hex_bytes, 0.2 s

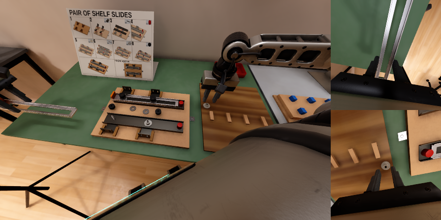R 188 353 310, 0 100 0, -99 0 13, 29. L -529 315 251, 0 100 0, -13 0 -99, 38. Base. Head -25 54. Camera 392, 0 81 58, 100 0 0

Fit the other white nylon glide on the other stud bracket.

8197FF8C1800800800BC0800800800800800800BA9800800800800800
